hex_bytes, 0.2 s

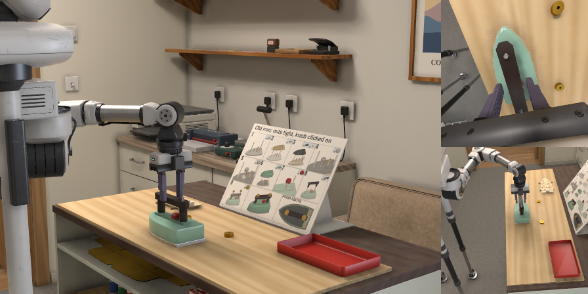R -136 451 1826, 0 100 -1, 80 0 59, 42. Base. Camera 580, 0 17 99, 100 0 0

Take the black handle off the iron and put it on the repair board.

80180784E8008008009DD800800800
